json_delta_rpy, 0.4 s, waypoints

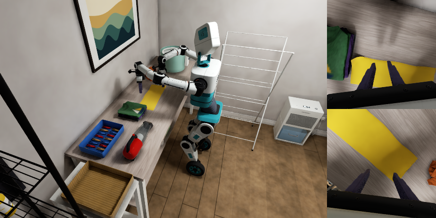R 463 -57 93, 0 -1 -100, 61 -79 1, 79. L 599 143 102, 0 -1 -100, 38 -92 1, 40. Base. Camera -154 1512 1111, 28 -73 -62, -93 -36 0

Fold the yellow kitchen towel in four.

{"right": {"position": {"x": 0.1, "y": -0.8, "z": -0.2}, "rotation": {"roll": 0.2, "pitch": 0.4, "yaw": 0.0}, "grip": 0.60}, "left": {"rotation": {"roll": 0.2, "pitch": 0.0, "yaw": -0.1}}, "base": {"forward": -0.1, "left": 0.0, "turn_left": 0.0}}
